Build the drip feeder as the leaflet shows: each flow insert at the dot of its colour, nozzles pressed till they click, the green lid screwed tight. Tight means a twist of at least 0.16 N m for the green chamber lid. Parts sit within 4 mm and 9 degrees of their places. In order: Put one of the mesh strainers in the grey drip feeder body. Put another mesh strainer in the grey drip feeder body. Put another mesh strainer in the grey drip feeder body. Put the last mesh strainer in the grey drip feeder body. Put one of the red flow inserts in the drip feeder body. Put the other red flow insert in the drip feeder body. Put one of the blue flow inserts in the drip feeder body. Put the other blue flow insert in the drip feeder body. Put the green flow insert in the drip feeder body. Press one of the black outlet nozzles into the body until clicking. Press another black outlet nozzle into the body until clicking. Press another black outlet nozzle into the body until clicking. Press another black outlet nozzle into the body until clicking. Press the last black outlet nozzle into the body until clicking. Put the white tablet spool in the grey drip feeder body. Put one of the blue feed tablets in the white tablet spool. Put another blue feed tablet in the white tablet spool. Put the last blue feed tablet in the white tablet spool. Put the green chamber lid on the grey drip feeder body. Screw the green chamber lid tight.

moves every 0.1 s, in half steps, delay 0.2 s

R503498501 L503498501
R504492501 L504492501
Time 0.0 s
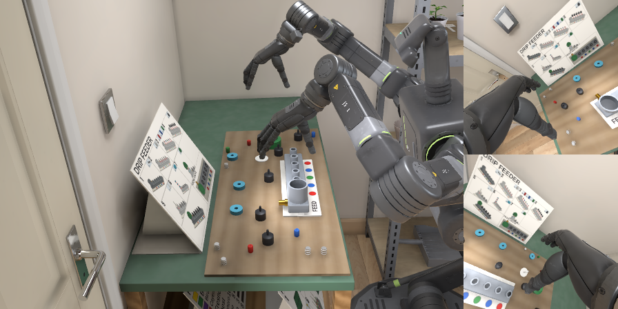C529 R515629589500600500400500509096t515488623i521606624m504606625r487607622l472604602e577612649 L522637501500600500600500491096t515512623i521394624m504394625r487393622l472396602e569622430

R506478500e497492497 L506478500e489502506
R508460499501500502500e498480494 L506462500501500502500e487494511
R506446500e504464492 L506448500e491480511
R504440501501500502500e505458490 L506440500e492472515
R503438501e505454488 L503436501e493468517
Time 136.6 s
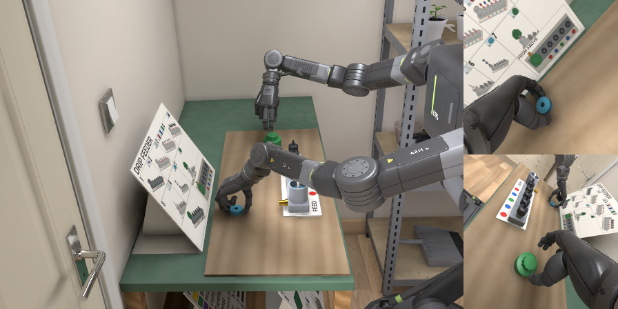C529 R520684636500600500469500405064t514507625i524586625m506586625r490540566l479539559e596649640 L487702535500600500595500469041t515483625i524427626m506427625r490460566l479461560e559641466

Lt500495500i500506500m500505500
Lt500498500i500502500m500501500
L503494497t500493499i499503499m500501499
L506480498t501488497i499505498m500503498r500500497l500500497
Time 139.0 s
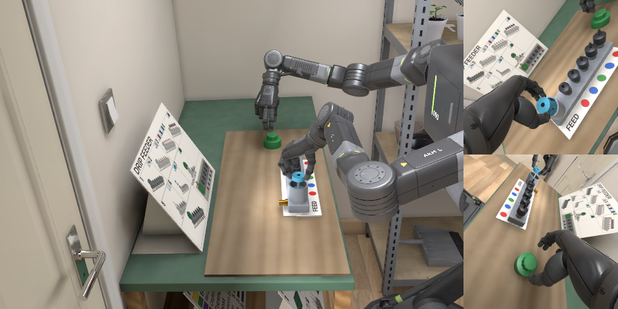C529 R520684636500600500469500405064t514507625i524586625m506586625r490540566l479539559e596649640 L532677536500600500589499454031t515478624i524432626m506432625r490458556l478458551e559633445

R501544497t500504500i500495500m500495500 L500514500
R503542497t500504500i500495500m500495500 L502514499
R503530497t500504500i500495500m500495500 L501510497
R501514497t500504500i500495500m500495500
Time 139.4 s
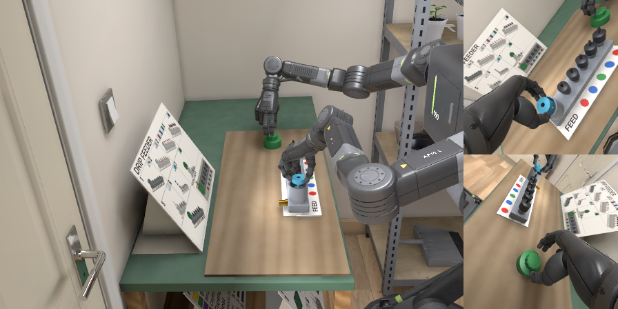C529 R520691637500600500469500405054t515511625i524580625m506581625r490540566l479539559e596651639 L532679536501600500589499454031t515478624i524432626m506432625r490458556l478458551e559634445

R502504499t500504500i500495500m500495500
Rt500504500i500495500m500495500
Rt500504500i500495500m500495500
Rt500505500i500495500m500496500
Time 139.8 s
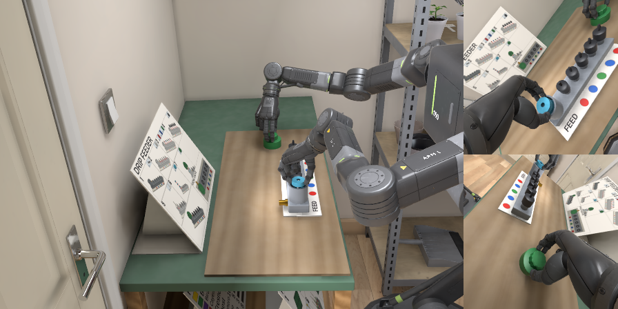C529 R520695636500600500469500405043t515516625i524574625m506574625r490540566l479539559e596652638 L532681536501600500589499454031t515478624i524432626m506432625r490458556l478458551e560635445

Rt500505500i500495500m500496500
Rt500505500i500495500m500495500
Rt500501500i500499500m501500500
Rt500506499i499497499m500499499r500500499
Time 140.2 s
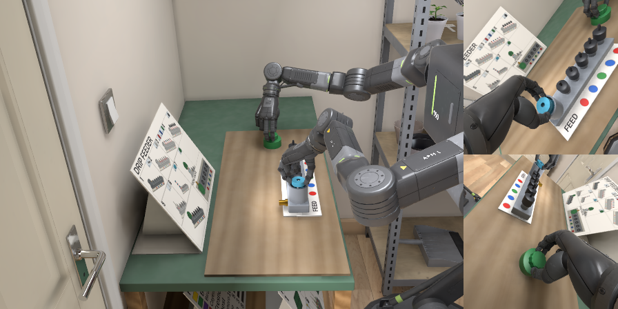C529 R520695637500600500469500405033t515520625i524568626m506569625r490540566l479539559e596652638 L532681536501600500589499454031t515478624i524432626m506432625r490458556l478458551e560635445

Rt501511498i499496499m500497499r500500497l500500498
Rt501513497i499494498m499495498l501500497
R503486497t502519495i499490497m499492497r500500497 Lt501494499i499504499m500503499
R503466497t502528491i498486495m499488495r500500497l501500497 L502498499501498502500t500501500i500501500m500501500
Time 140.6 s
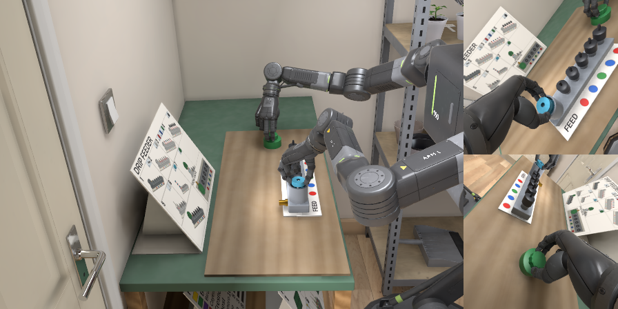C529 R520695637500600500469500405032t515521625i524568626m506569625r490540564l479539558e596652638 L532681536501600500589499454031t515478624i524432626m506432625r490458556l478458551e560635445

R501438497r500500497 Li500499500m500499500
R501410496500502500500t502528491i498484495m500487495r500500497l500500498 Lt500501500i500498500m500498500
R503398476500504500500i498484496r500500497l500500498 L503496497t500501500i500497500m500497500
R508406447500506500500l500501498 L503494497t500502500i500497500m500497500
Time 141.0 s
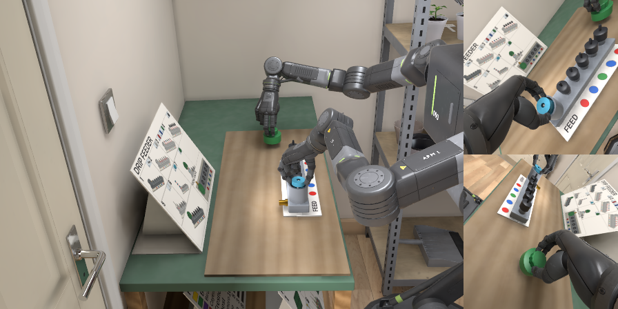C529 R520688636500600500469500405030t515523624i524568625m506568625r490540561l479539555e597651639 L532681537500600500589500454034t515480625i524431626m506432625r490458556l478458551e560635445

R513432416500506500500 L498486494t500507500i500490500m500491500r500500503l500501503
R516460394t503528491r500501498l500501498 L492474488500498500500t500507500i500490500m500490500r500501504
R515480384498504501500 L476462472t500504500r500503504l501502506
R516488379498504501500 L457456453500496500500m500497500r500501505l500501503
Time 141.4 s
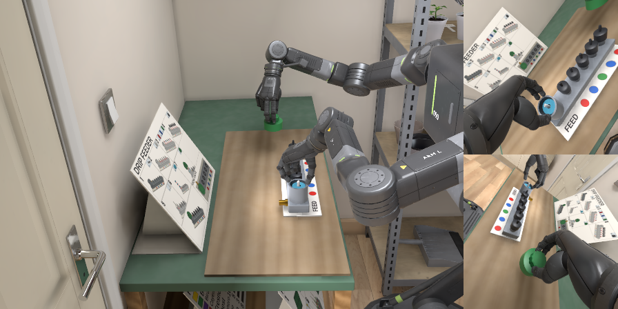C529 R521672626500600500465500406030t515523624i524567626m506568625r490540558l479540553e597649641 L532680536500600500589500454045t515484625i524424626m506425625r490458558l478459552e560635445

R516488379500506500500r499502499l500501499 L442458437500494500500r500501504
R518488379500506500500 L432458427502494499500r500499503l500500502e511466450
R516488379498506501500 L432460425502494499500r500500502
R516488381 L436462430500494500500r500500502
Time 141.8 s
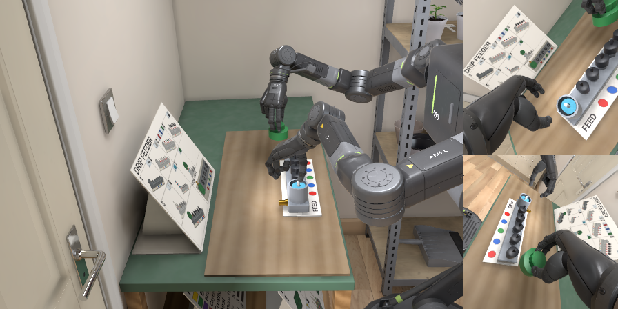C529 R524670603500600501463501407030t515523624i524567626m506568625r490541556l478541551e598654638 L523672527500600500590500457052t515487625i524419626m506420625r490460563l478460556e560631439

R516490381499504498500 L446468444500494500500l500500502
R516488381500506500500 L459476457r500500501
R516488381500506500500 L476484472l501500501
R516488379498506501500 L491492486l501501501
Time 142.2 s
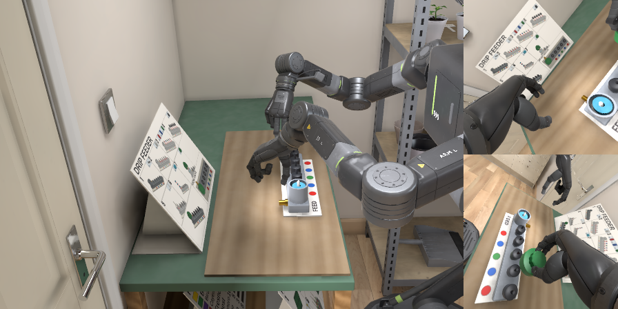C529 R527668580500600500460500409030t515523624i524567626m506568625r490542556l478541551e594658632 L511666515501600500592499461052t515487625i524419626m506420625r490460565l478460559e562625432

R516488379
R516488381500504500500
R515490384500504500500
R515498390500506500500e464516428
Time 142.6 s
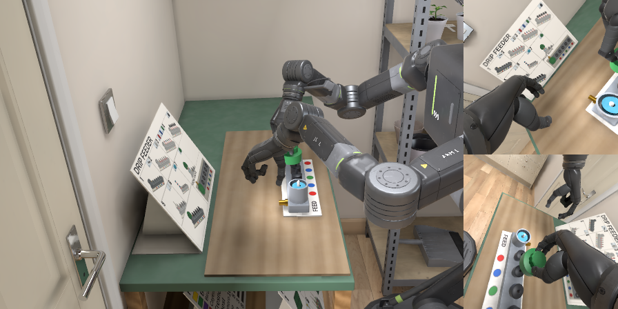C529 R530667557500600500456500410030t515523624i524567626m506568625r490542556l478541551e587662623 L509664512501600500592500461052t515487625i524419626m506420625r490460566l479461560e563624430

R514510412
R510524446
R505526477
R503516495
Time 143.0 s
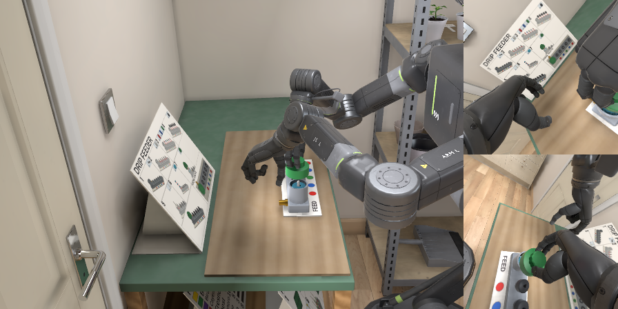C529 R532667537501600500454500411030t515523624i524567626m506568625r490542556l478541551e580664610 L509664512500600500592500461052t515487625i524419626m506420625r490460566l479461560e563624430

R502502499499502503500
hold
hold
R503508501
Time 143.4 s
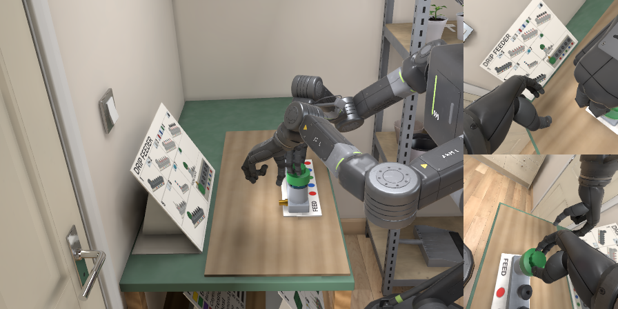C529 R533670536500600500453500412030t515523624i524567626m506568625r490542556l478541551e581666608 L509664512500600500592500461052t515487625i524419626m506420625r490460566l479461560e563624430

R503518501
R503522501
R500516500
R500510500
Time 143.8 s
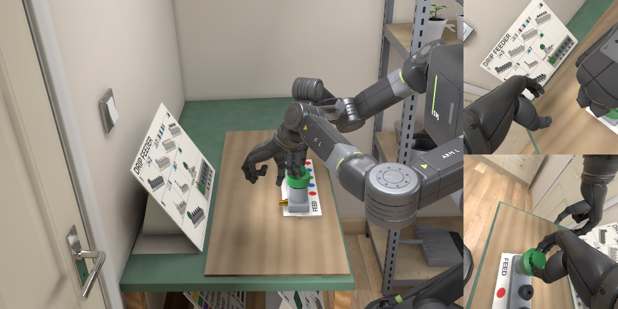C529 R533673536500600500453500412030t515523624i524567626m506568625r490542556l478541551e582667608 L509664512500600500592500461052t515487625i524419626m506420625r490460566l479461560e563624430

R502508499
hold
R502504499
R502506499
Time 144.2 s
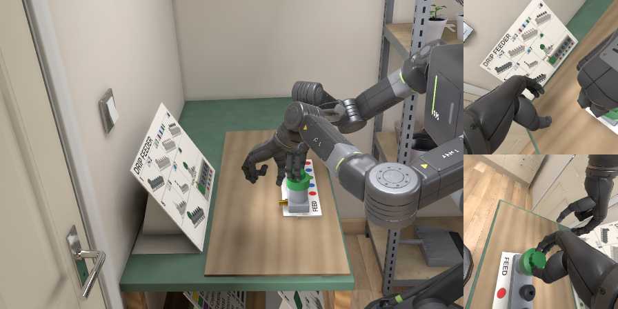C529 R532675536499600500453499412030t515523624i524567626m506568625r490542556l478541551e583668609 L509664512500600500592500461052t515487625i524419626m506420625r490460566l479461560e563624430

Rt504528491m500487496r500501500
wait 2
R504502499
R504500499501504497500
R502500499501532497500
R502500499500562500500
R504500499500582500500
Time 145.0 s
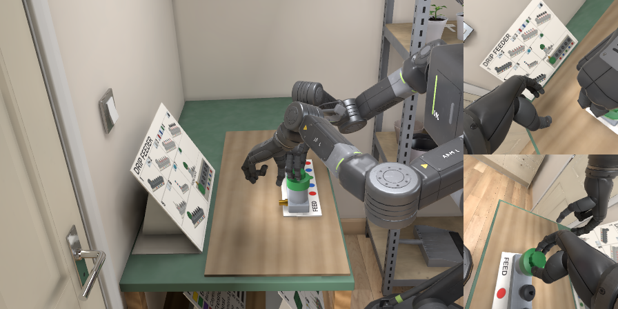C529 R532675536500600500452500412030t515523624i524567626m507568625r490543556l478541551e583668609 L509664512501600500592500461052t515487625i524419626m506420625r490460566l479461560e563625430

R504500499500588500500
R502500499500588500500
R502500499500584500500
R502500499500556500500
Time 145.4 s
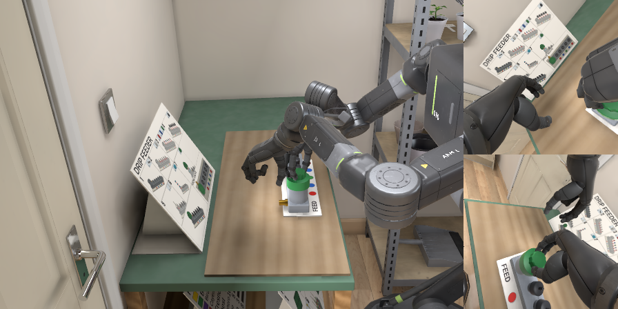C529 R532675536500600500418500443030t515523624i524567626m507568625r490543556l478541551e585671605 L509664512500600500592500461052t515487625i524419626m506420625r490460566l479461560e563624430

R504500499502526499500
hold
hold
R502500499500500500500
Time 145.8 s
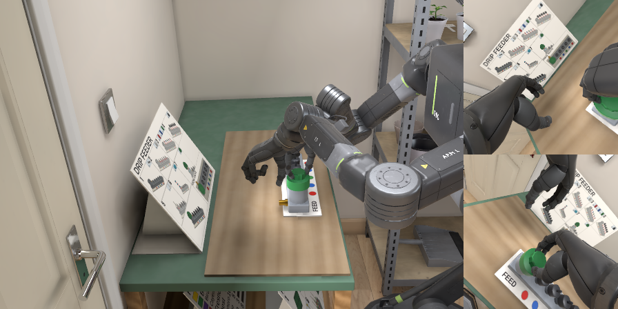C529 R532675536500600500402500478030t515523624i524567626m507568625r490543556l478541551e584674598 L509664512500600500592500461052t515487625i524419626m506420625r490460566l479461560e563624430

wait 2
R502500499500498500500t503515497i499492498m499493498 Lt500501500m500499500
Rt499500500i500499500m500499500
R502500499500498500500t500499500i500501500m500501500
Rt500499500i500502500m501502500
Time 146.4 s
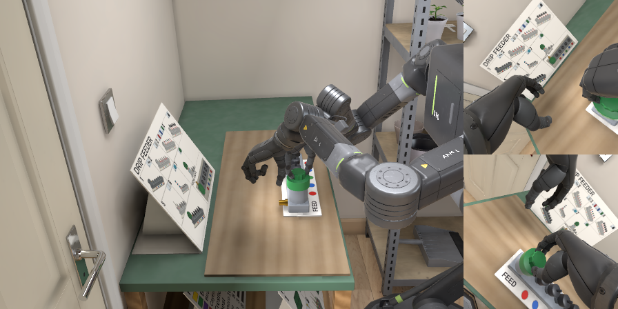C529 R532675536500600500402500478030t515523624i524567626m506568625r490543556l478541551e584674598 L509664512500600500592500461052t515487625i524419626m506420625r490460566l479461560e563624430

R504498501t500499500i500502500m500502500
R503492501t500498500i500503500m500503500
R503476501t500493500i500509500m500509500r500499502l500500502
R502460506t500492500i499511500m500512500r500498506l500499503
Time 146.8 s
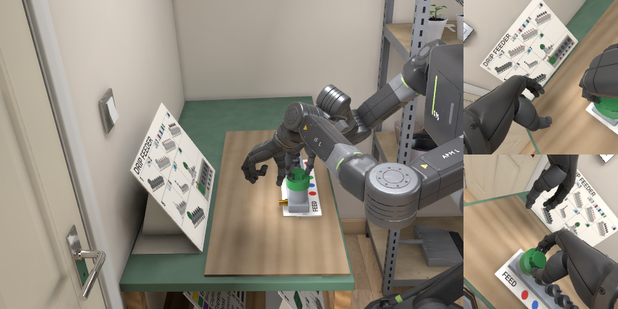C529 R532675536500600500403500478035t515520624i525570626m507571625r490543556l478541551e584674598 L509664512500600500592500461053t515487625i524419626m506419625r490460566l479461560e563624430

R503452530500498500500m500508500r500499505l501498506
R504456558500496500500r500499503l500499503e494476546 L503498503500498500500
R507480586500496500500r500500502e517478585 L513498513500496500500
R508506603500496500500r500500502l500500502e545488601 L528498527498492501500
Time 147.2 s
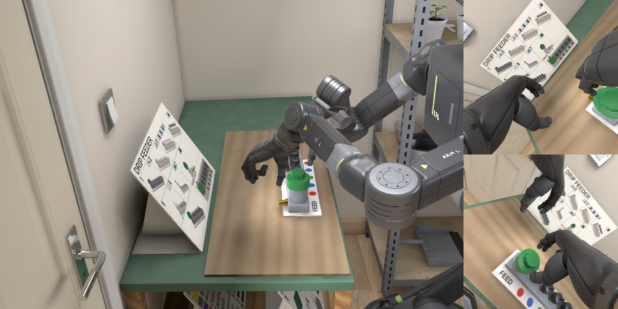C529 R532668539500600500403500477054t514512625i524581626m507582626r490541561l478540555e581671598 L509664512500600500592500461053t515487625i524419626m506419625r490460566l479461560e563624430

R510524610500496500500r500500502 L543498543498488501500
R510528608500496500500r500500502 L556496556501482502500
R507528607500496500500r500500502l501500502 L567498565500480500500
R507528605500496500500 L571498570500478500500
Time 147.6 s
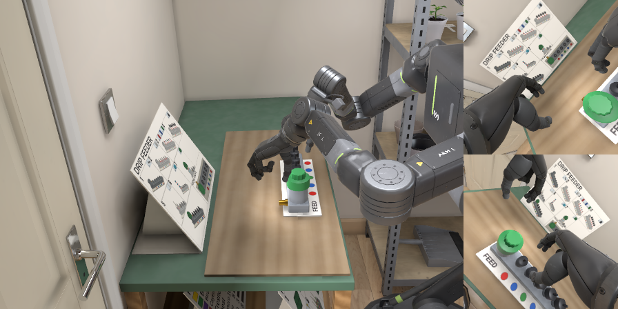C529 R534669559500600500403499474055t514512624i524581626m507582625r490541564l478540557e588669616 L514664518500600500594500467053t515487625i524419626m506419625r490460566l479461560e562625433

R507526599500496500500 L568498566500480500500e478496574
R508524590r500499501 L561498558500482500500
R506518570500498500500 L547498542500486500500
R505512547 L534498529500490500500
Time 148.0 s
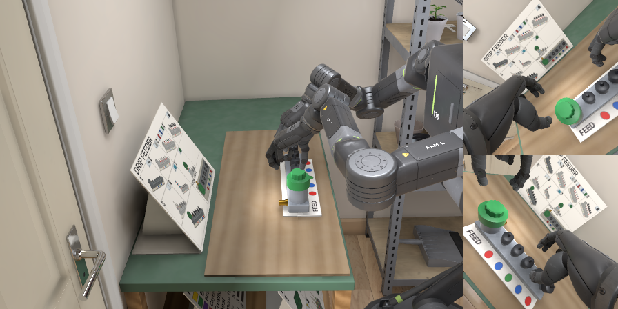C529 R535675579500600500404500472055t514512624i524581626m507582625r490541565l479540559e604667631 L527664531500600500598500480054t515487625i524419626m506419625r490460566l479461560e558625445

R503504522 L519498513500494500500
R502500506502500499500
hold
hold
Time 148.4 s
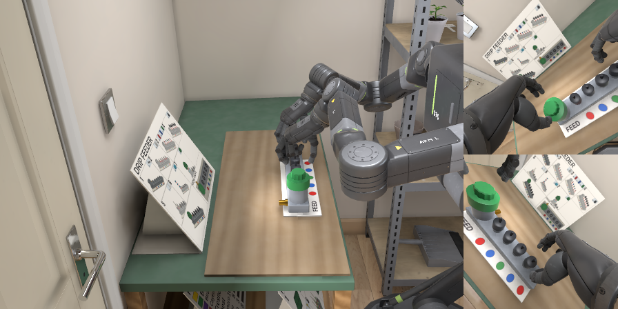C529 R535677587500600499404500471055t514512624i524581626m507582625r490540566l479540559e613664638 L533664536500600500599500487054t515487625i524419626m506419625r490460566l479461560e556625453

hold
R500510500t501505500i500495500m500495500 L502512499500498500500t500495500i499506500m500505500
R499526498 L502528499
R499540498t500505500i500495500m500495500 L501542497t500495500i500506500m500505500
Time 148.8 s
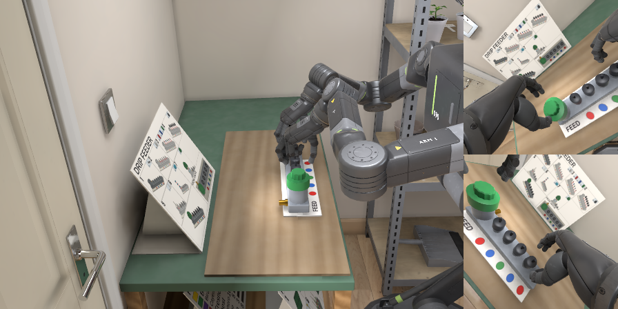C529 R535677587500600500404500471054t515512624i524581626m507581625r490540566l479540559e613664638 L533664536500600500599500487053t515487625i524419626m506419625r490460566l479461560e556625453

R501542497t500504500i500494500m500495500 L501542497t500496500i500507500m500505500
R501536497t500504500i500494500m500495500 L501536497t500496500i500507500m500505500
R503526497t500504500i500493500m500495500 L501528497t500496500i500507500m500505500
R503514497t500504500i500493500m500495500 Lt500496500i500502499m500505500
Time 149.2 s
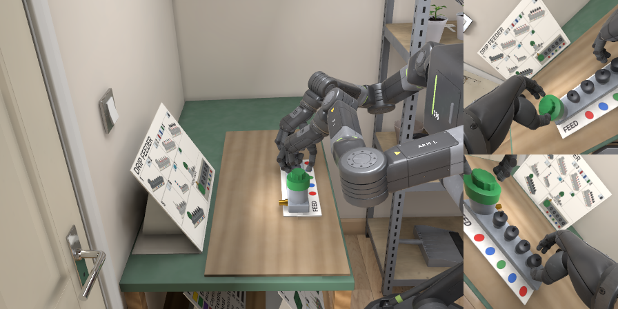C529 R535685587500600500404500471041t515518625i524574626m506574626r490540566l479540559e615666637 L532672536500600500599500487039t515481625i524428626m506426625r490460566l479461560e556629453

Rt500504500i500493500m500495500 Lt500495500m500505500
Rt500505500i500493500m500495500 Lt500500499m500505500
Rt500505500i500498500m500494500 Lt500490498i499508499m500504499r500500499l500500499
R502498499t500505500i500499499m500494500 Lt501480495i498513498m500508497r500500497l500500497
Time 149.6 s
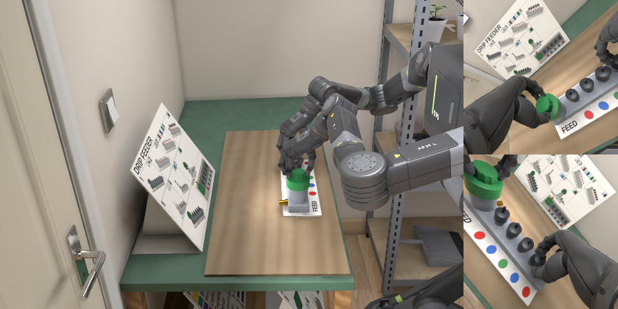C529 R535688587500600500404500471030t515522625i524566626m506568626r490540566l479540559e617667637 L532675536500600500599500487033t515478625i524430625m506431626r490460566l479461560e557631453

Rt500505499i499494498m500497499 L504500499500506500500t502472492i498516496m499512495l501500497
Rt501515496i499488497m499494497r500501498l500500498 L504500499500540500500t502471491i498516495m499512495r500500497e504490465
Rt501522493i498485496m499490495r500500497 L503500497499580498500r500500497l501499497
Rt502524492i498485495m499488495r500500497l501500497 L503500497499604498500m500512495
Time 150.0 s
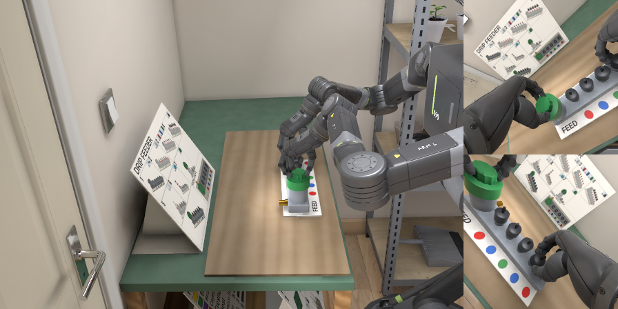C529 R535688587500600500404500471025t515525625i524565626m507566626r490540566l479540559e617667637 L532675536500600500599500485030t515477624i524432626m506432625r490460563l479461557e557631453

Rt502526491i497484494m500487494r500500497 L503500497502608499500t503473491r500500497l500500498e516484434
Rr500500497l501501498 L503500497502606499500r500500497l500500498
Rt502527490i497484494r500500497l500500498 L503500497502602499500e503452472
Rr500500497l500500498 L503500497502596499500e497448490
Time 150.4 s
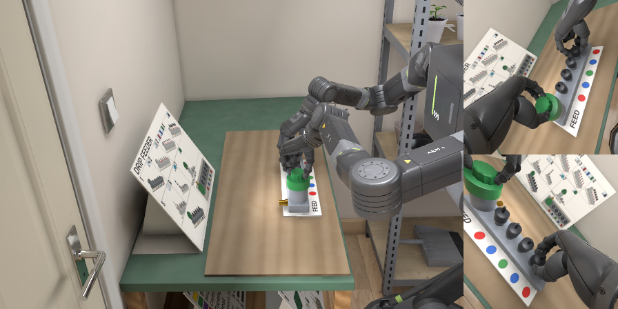C529 R535688587500600500404500471022t516527624i524563626m506565625r490540562l479540556e617667637 L532675536501600499569499428030t515476624i524432626m506431625r490460560l479461554e559628441

L501500497503590501500r500499498l500499498
Rr500501497l500501498 L501500497501590502500
L501500497500596500500
L501500497500602500500r499499499l500499499
